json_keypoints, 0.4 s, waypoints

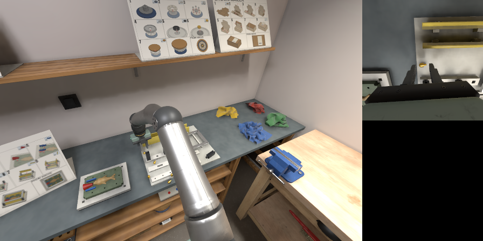R 676 74 920, 0 0 -100, 7 -100 0, 34. Base. Camera 12 114 1604, 73 -33 -60, -41 -91 0
{"arm": {"points": [675.9, 74.6, 1040.3, 674.0, 101.1, 920.2, 677.8, 47.3, 920.4]}, "base": [0.0, 0.0, 0.000]}

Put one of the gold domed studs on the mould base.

{"arm": {"points": [669.7, 78.3, 1041.0, 679.6, 101.1, 921.0, 669.2, 51.9, 921.3]}, "base": [0.0, 0.1, 0.000]}
